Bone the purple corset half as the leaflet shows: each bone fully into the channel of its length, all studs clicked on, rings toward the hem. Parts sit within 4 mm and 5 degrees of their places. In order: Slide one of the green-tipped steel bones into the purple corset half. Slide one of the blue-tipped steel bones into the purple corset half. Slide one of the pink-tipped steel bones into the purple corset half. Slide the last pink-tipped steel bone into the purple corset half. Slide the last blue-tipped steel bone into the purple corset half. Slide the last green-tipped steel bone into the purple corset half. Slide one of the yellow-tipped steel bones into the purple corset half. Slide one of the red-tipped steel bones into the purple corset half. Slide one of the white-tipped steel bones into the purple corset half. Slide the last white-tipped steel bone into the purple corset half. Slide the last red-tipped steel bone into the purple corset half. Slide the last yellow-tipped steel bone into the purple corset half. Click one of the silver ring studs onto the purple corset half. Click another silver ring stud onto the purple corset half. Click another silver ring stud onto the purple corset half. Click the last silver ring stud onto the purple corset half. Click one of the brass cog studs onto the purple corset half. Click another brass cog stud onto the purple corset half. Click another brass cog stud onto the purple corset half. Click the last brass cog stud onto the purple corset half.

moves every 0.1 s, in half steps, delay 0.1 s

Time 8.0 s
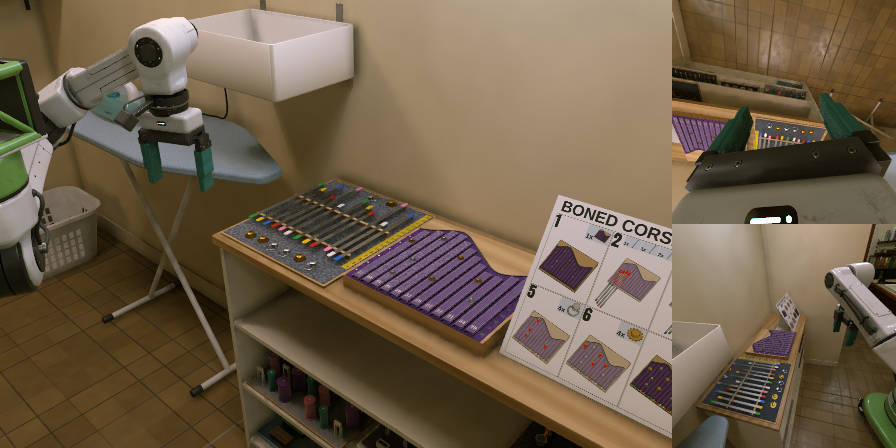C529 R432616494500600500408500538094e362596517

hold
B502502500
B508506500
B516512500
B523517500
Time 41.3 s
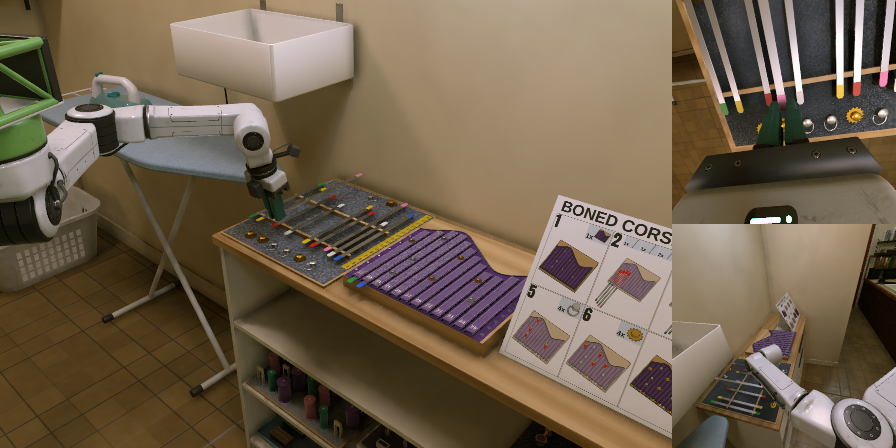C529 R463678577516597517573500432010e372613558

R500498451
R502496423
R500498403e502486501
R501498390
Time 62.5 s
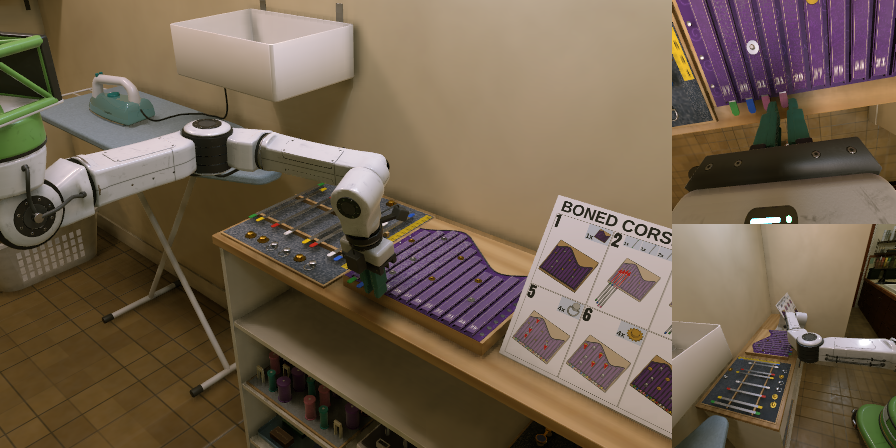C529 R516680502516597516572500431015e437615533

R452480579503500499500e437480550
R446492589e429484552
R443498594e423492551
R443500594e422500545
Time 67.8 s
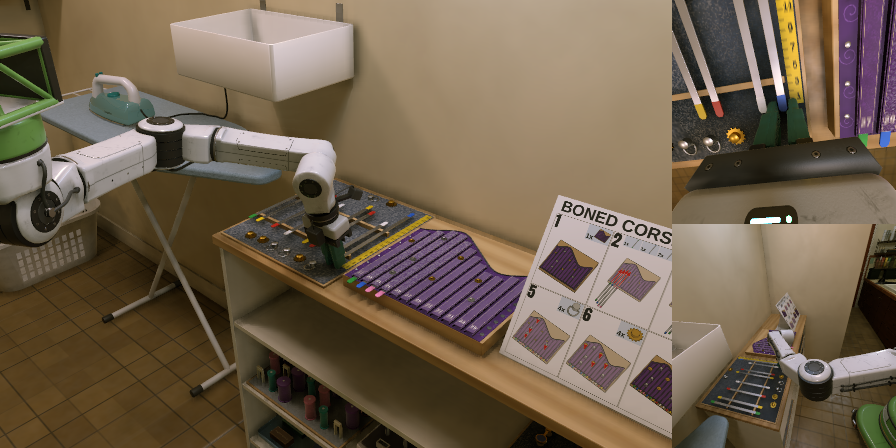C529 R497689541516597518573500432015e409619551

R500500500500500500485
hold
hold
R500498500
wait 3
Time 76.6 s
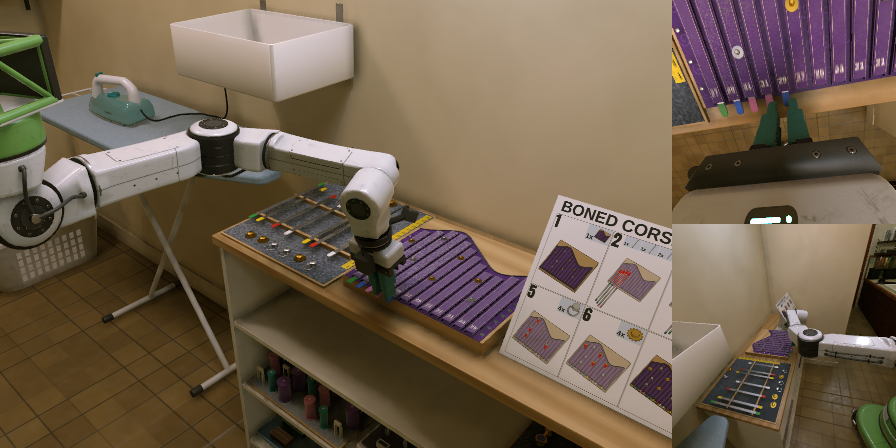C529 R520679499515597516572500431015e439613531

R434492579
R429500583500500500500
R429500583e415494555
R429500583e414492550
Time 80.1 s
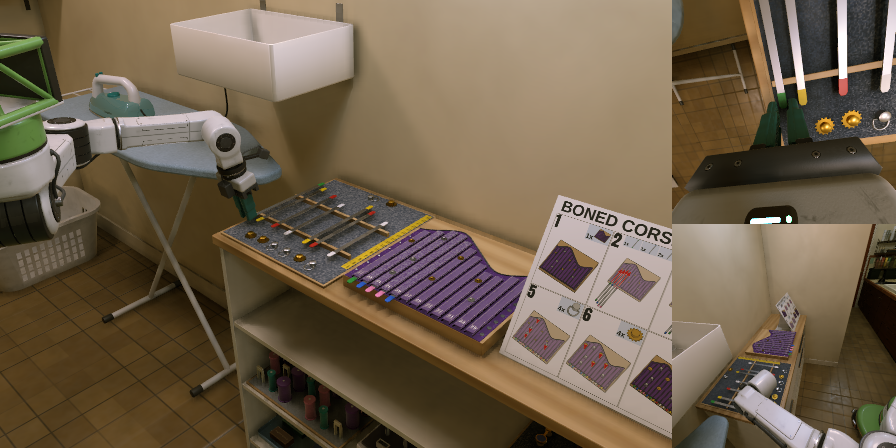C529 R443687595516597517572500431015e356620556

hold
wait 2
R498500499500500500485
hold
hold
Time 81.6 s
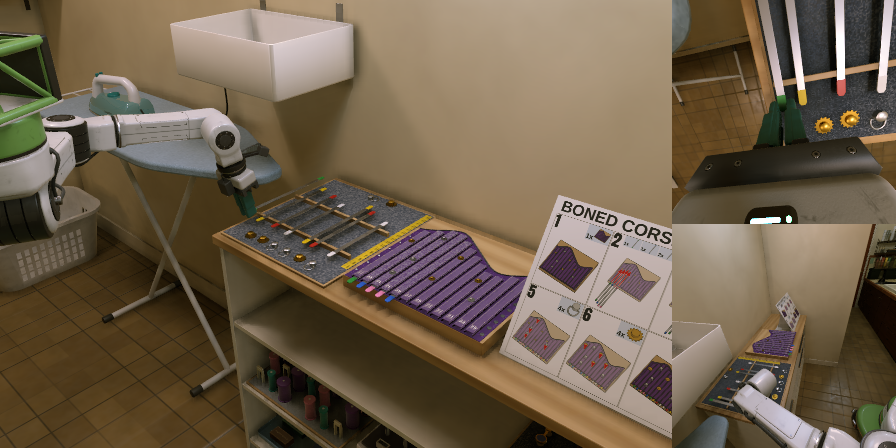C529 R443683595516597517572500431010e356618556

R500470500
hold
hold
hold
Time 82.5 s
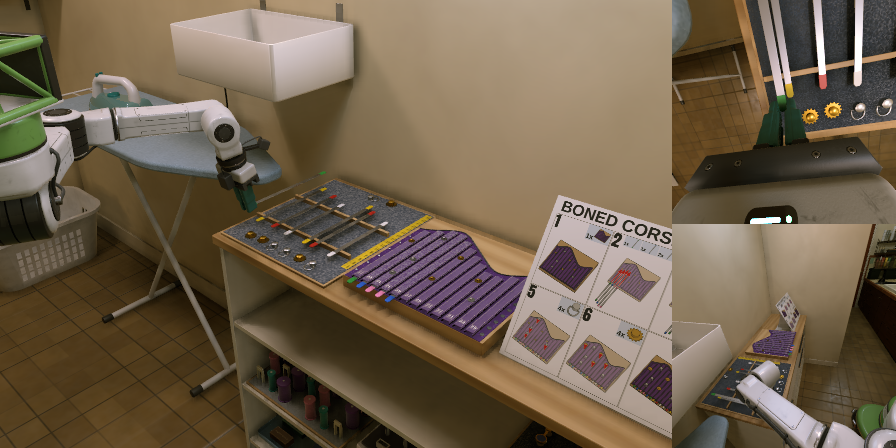C529 R445678587517597517572500431010e356614556

R528498399
R529496395
R529496395
R530498393
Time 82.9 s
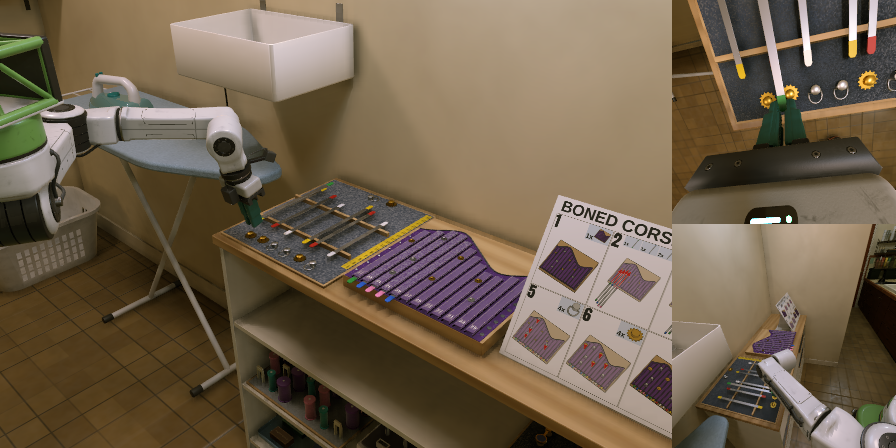C529 R450678568517597517572500431010e358612556

R530498393e542488508
R530498393499500502500
R529498395
R529498395
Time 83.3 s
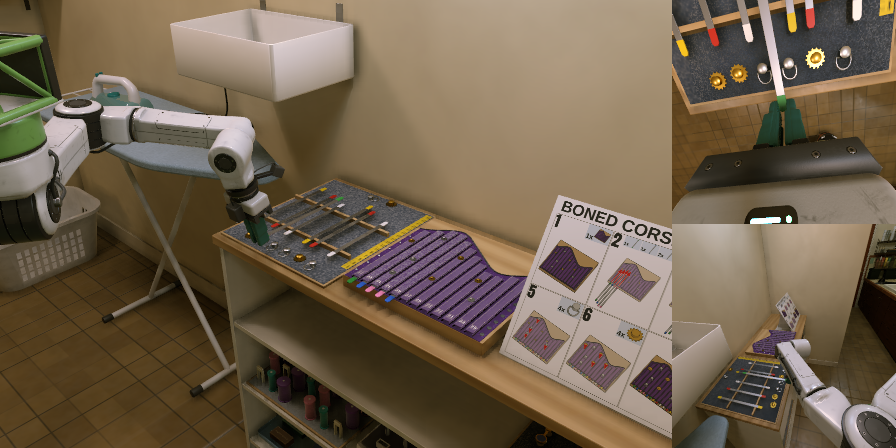C529 R456678546516597517572500431010e366610557

R529498395
R529498395
R529498395e587498494
R530498393e595496489
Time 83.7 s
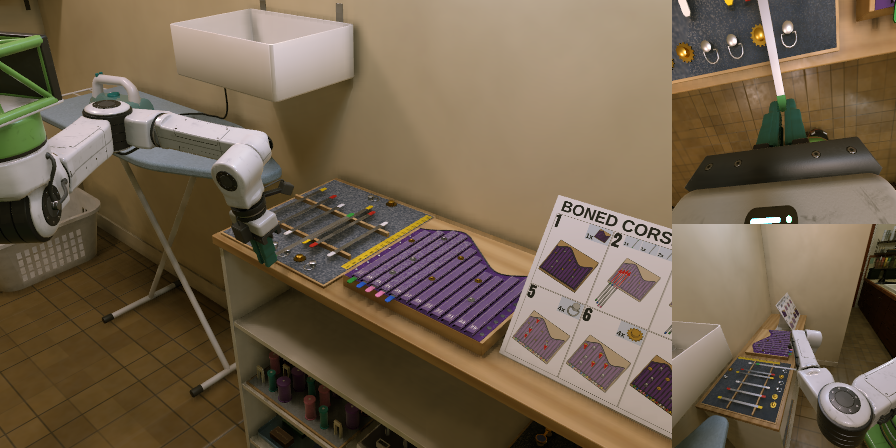C529 R462677524516597517572500431010e381611557

R530498393
R529498395497500501500
R529498395
R529498395
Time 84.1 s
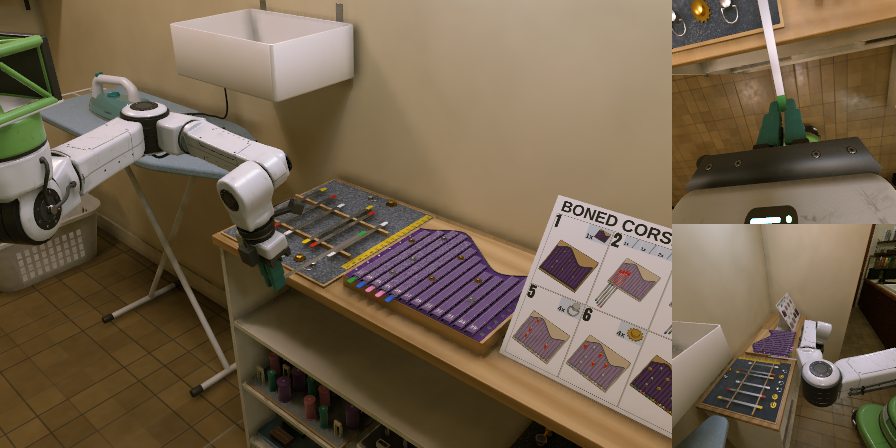C529 R469677499515597516573500431010e407612552

R530496393
R530496393e604498445
R529498395
R529498395
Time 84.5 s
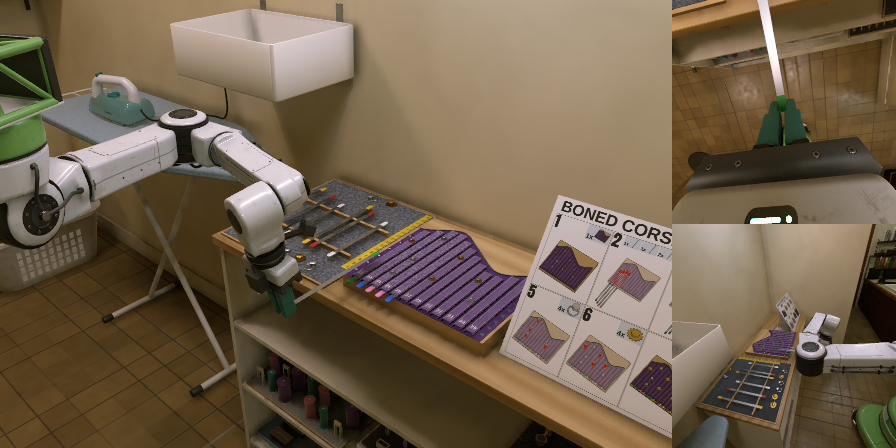C529 R475677476515597516572500431010e429613540

R529496395
R529498395
R526504403
R523512415
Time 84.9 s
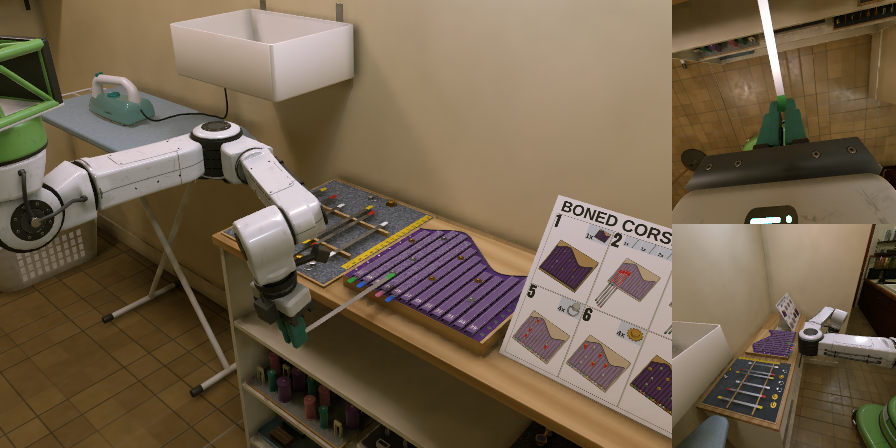C529 R481677455515597516572500431010e446615523

R514528448
R506540475e513520480
R502538494e503516492
R501526498
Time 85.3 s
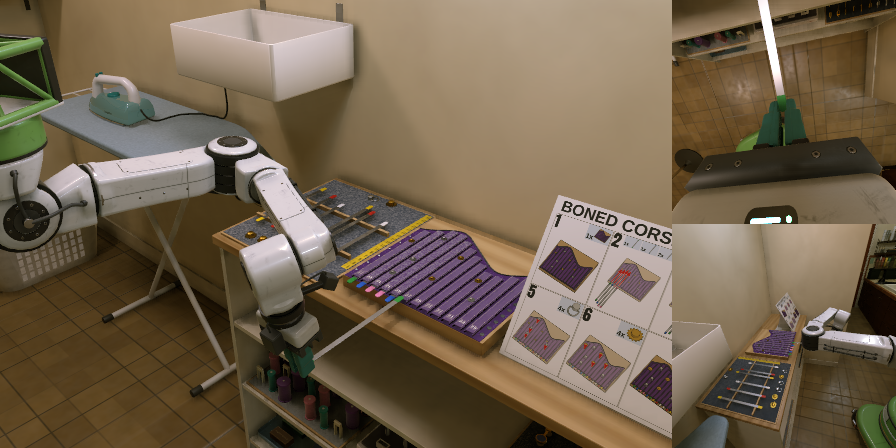C529 R483683447515597516572500431010e451618517

R499514502
hold
R500500500499500502500
hold
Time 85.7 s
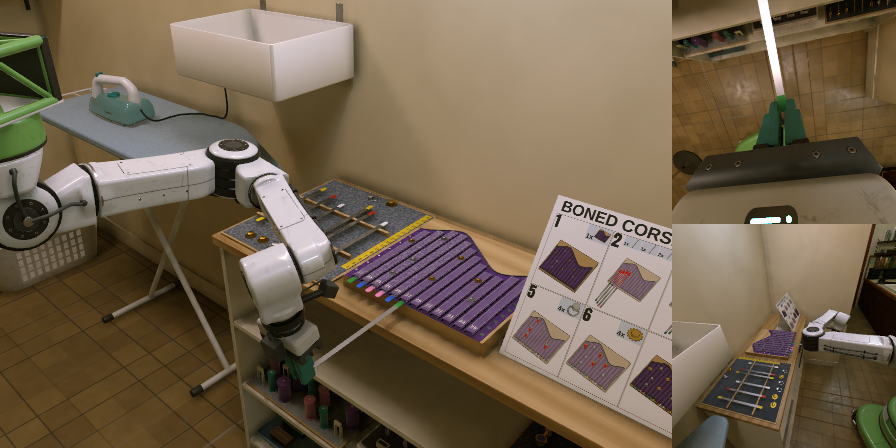C529 R483685447515597516572500431010e451620517

hold
R499498502
R502498504
R506498506
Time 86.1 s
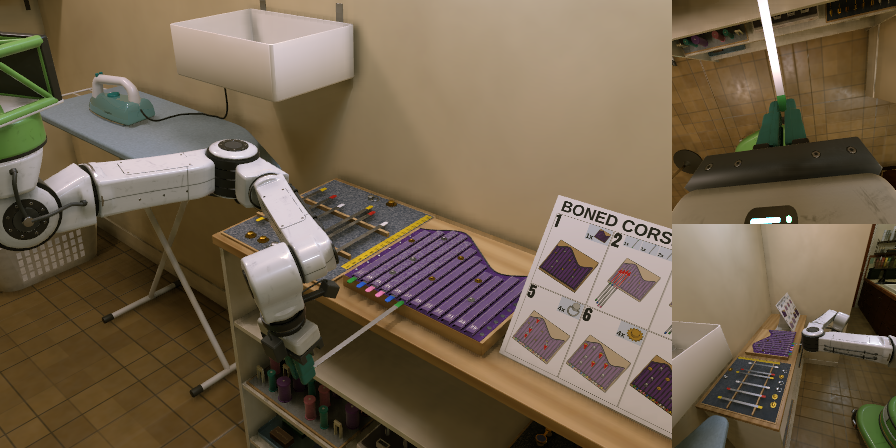C529 R483685448515598516572500431010e450620517

R511498509
R515498514
R515500517
R510500511
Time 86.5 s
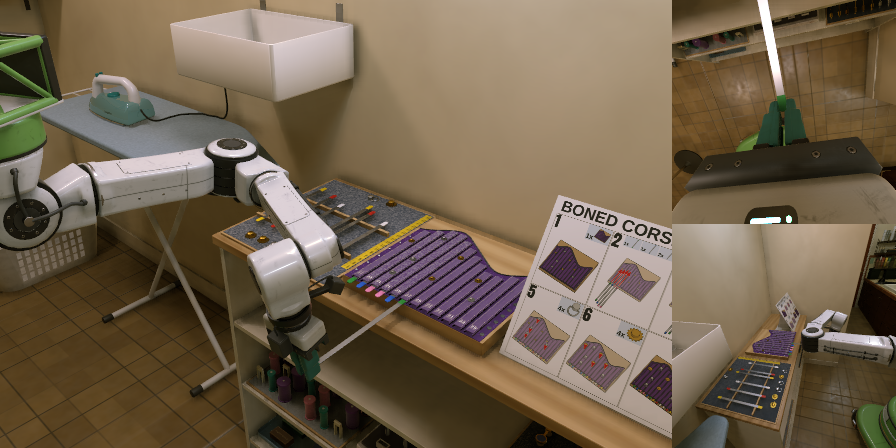C529 R486685450515598516572500431010e450619518

hold
hold
R515500514
R532498532501500498500
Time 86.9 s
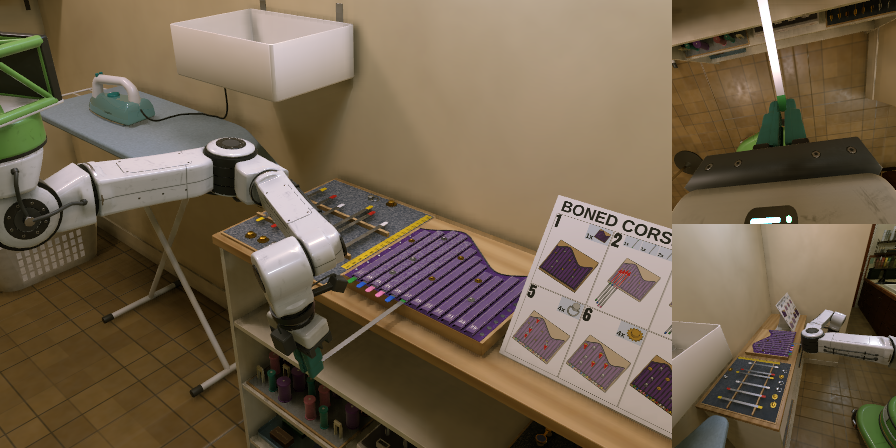C529 R487685451515598516572500431010e449619519

R550498553
R562498567e482488524
R571500575
R574500578
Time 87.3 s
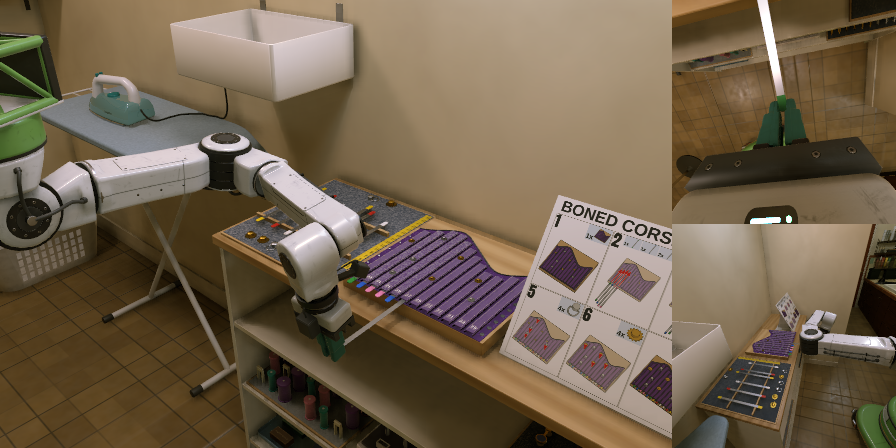C529 R500685465515598516572500431010e445618524

R574500578
R576498579
R574498578e499496502
R570498573e506492494
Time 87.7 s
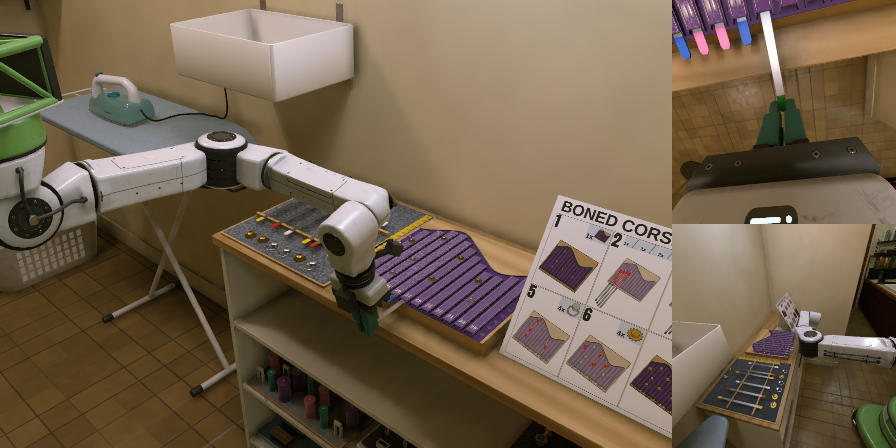C529 R515685481515598516572500431010e444618525

R557498560
R542498543
R526498526
R516498515
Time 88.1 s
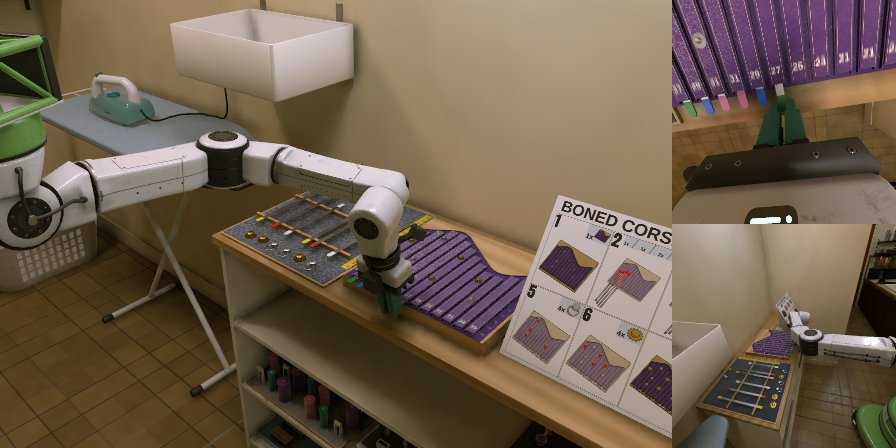C529 R525685491515598516572500431010e445618524

R507500507
R502500501500500500510
R500500500500500500505
hold
R500498500
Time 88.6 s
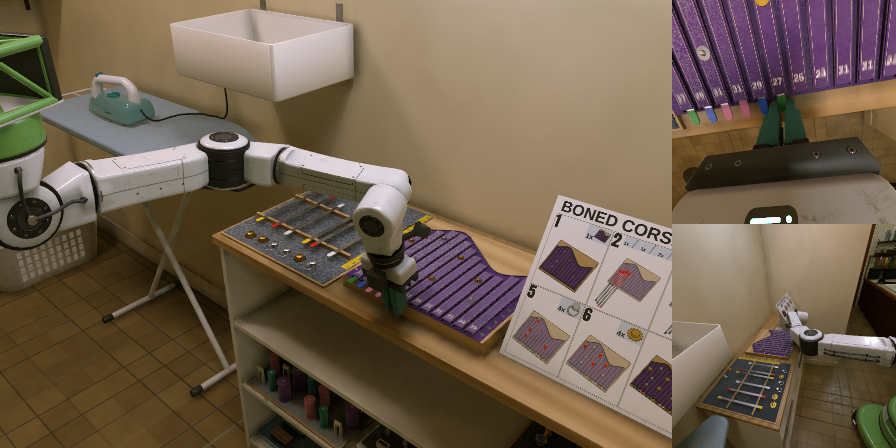C529 R526685492515598516572500431010e445618524

hold
hold
hold
hold
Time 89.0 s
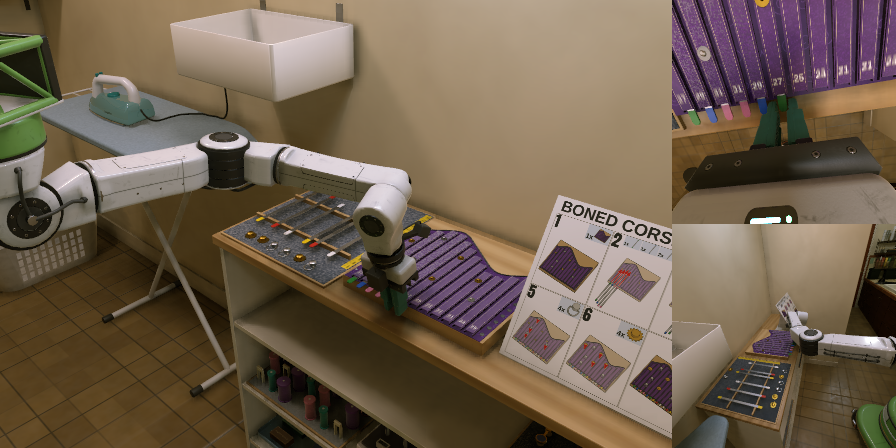C529 R526685492515598516572500431015e445618524

R498478499
R495458504
R478454527
R458464551
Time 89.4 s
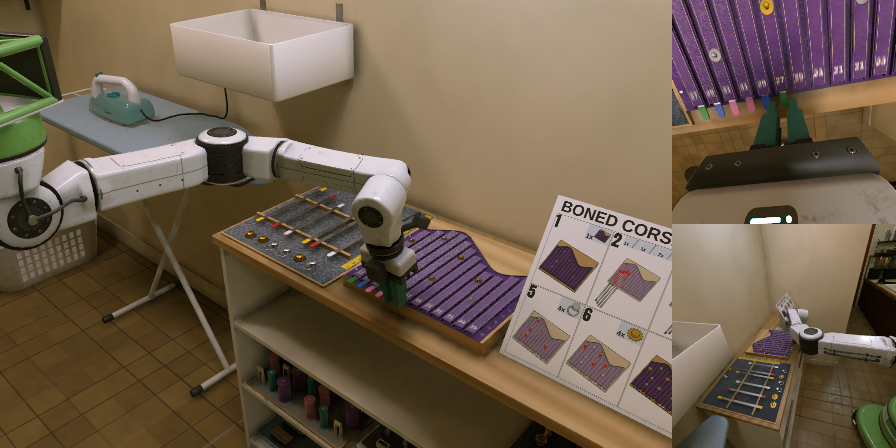C529 R524679494516597516572500431015e444615526

R441478571e439480563
R432492578
R429500583502500501500
R429498583
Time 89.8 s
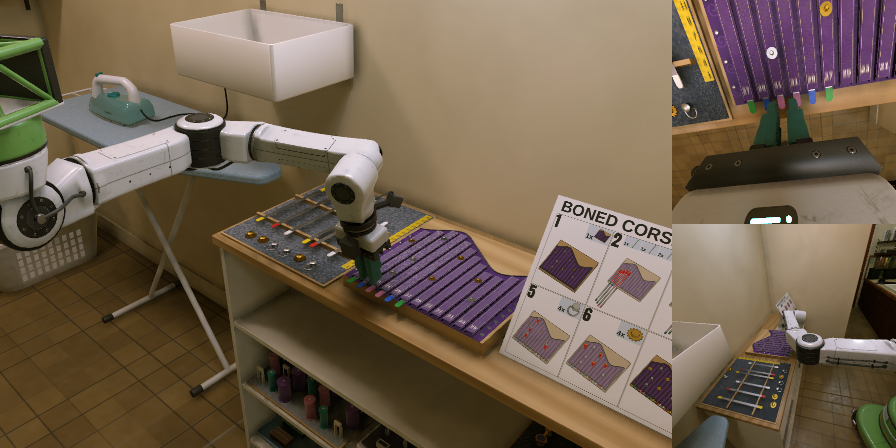C529 R511676510516597516572500431015e429613540

R429500583
R428500584e412498549
R430500584e410490545
R430500584500500500500
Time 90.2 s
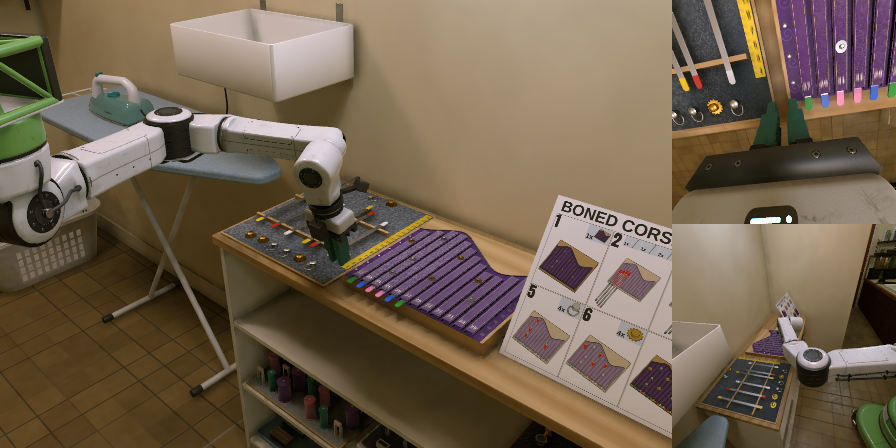C529 R496676528516597517572500431015e411612550

R429500583
R429498583
R429500583
R430500584e414498516
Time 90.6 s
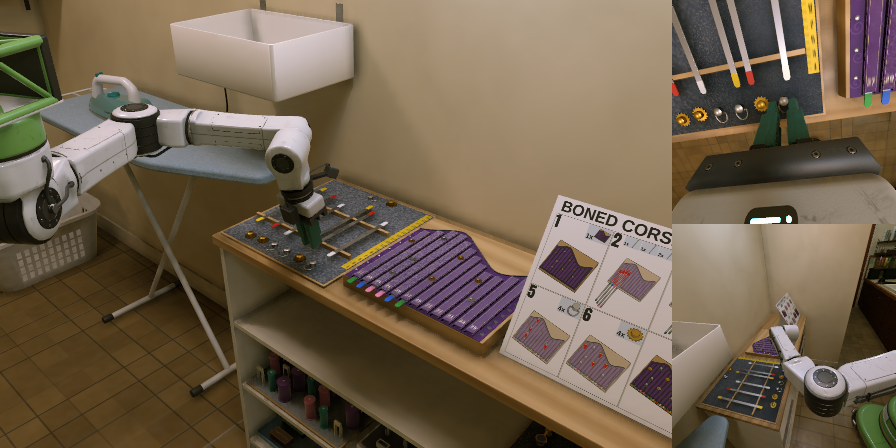C529 R483676543516597517572500431015e396613555

R430498584e417496511
R429498583e416494509
R429500583
R428500584
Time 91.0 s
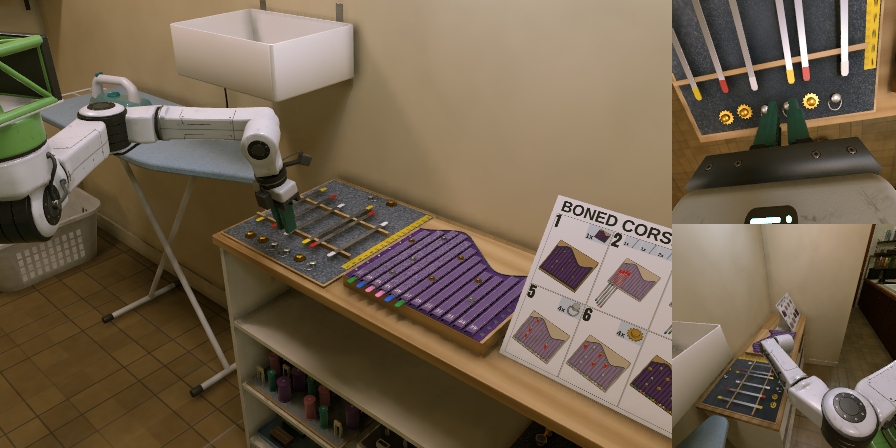C529 R468676561516597517572500431015e378612558

R430498584501500498500
R431500582e435504494
R433502580e445498494
R438504572
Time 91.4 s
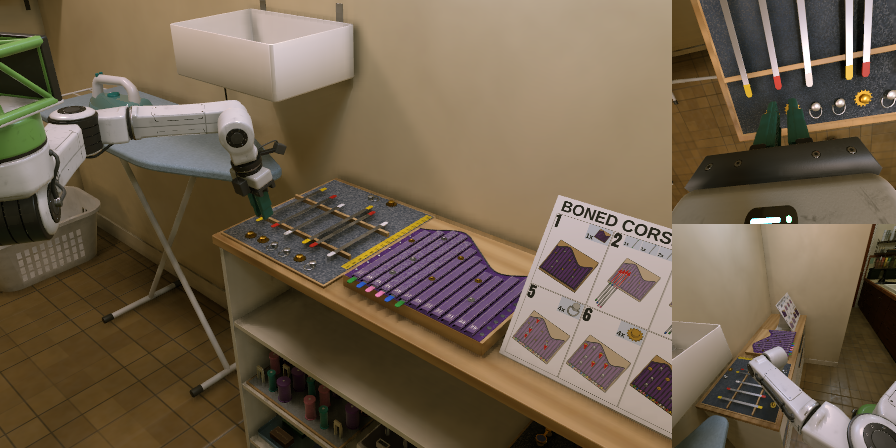C529 R452676580517597517572500431015e360613557

R456518550
R478522527
R492520509
hold
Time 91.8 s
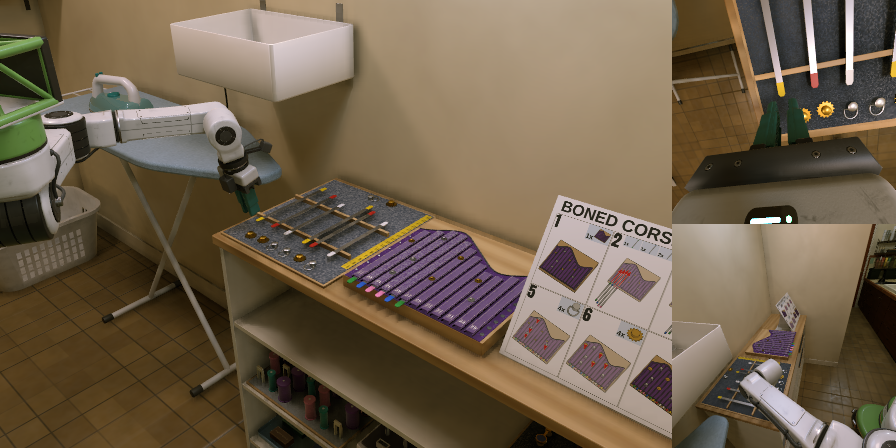C529 R445680588517597517572500431015e356616556

hold
hold
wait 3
R507514507
R515530514
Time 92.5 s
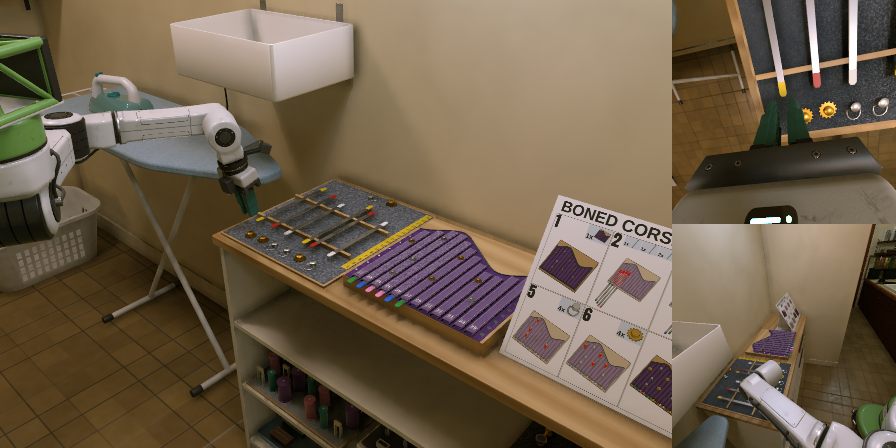C529 R446681588517597517572500431015e357617556

R514538511
R508534505
R502524504
R500516500
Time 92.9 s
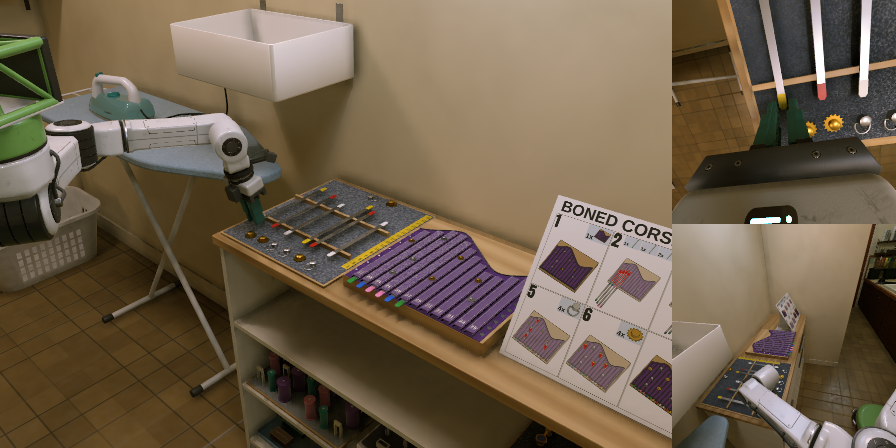C529 R448688590517597517572500431015e359621556

hold
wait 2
R500498500500500500485
hold
hold
